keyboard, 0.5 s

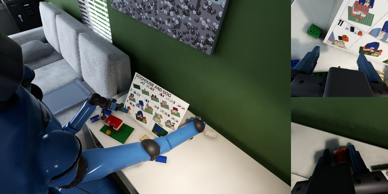R 340 958 694, 26 72 65, 93 0 -37, 47. L -168 902 760, 56 76 32, 76 -32 -57, 94. Base. Camera 978, 0 72 70, 100 0 0

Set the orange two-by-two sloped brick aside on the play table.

R> f2 x40
